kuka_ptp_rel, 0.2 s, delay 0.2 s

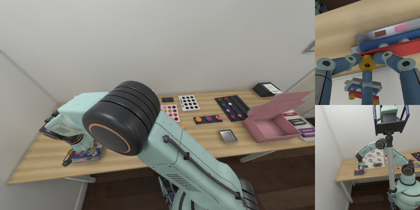R joints -52 37 83 -11 53 26, 335 455 75, 1 0 -100, 85 53 1, 23, tips 0 -20 146, 17 9 146, -17 10 146. Torso joints 194. Base. Camera 50 185 659, 61 -21 -77, -33 -95 0

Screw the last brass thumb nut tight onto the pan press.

PTP_REL {A1 -0.02, A2 0.09, A3 -0.14, A4 -0.08, A5 0.12, A6 22.58}
GRIP(8.5)
